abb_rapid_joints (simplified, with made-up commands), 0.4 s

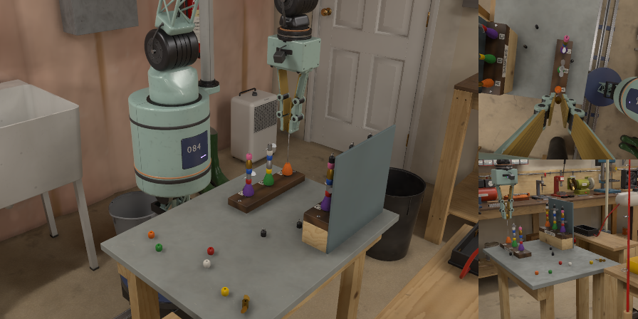R joints 2 19 131 0 30 88, 560 -16 189, 0 0 -100, -100 -1 0, 16. Torso joints 147. Camera 1332 -1043 682, -62 66 -43, 73 69 1
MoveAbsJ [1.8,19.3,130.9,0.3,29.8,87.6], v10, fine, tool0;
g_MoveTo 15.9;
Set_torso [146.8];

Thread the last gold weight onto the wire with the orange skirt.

MoveAbsJ [1.8,21.0,131.6,0.2,27.5,87.6], v50, fine, tool0;
g_MoveTo 11.3;
